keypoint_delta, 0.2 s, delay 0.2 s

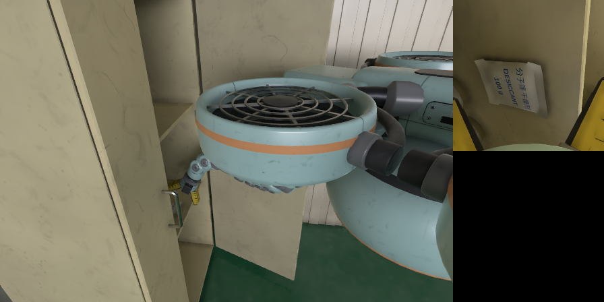R -214 644 823, -51 86 6, 85 51 -11, 87. Camera 1195, -2 47 88, 100 4 0

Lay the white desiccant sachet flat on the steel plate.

R497510494499503502509504500
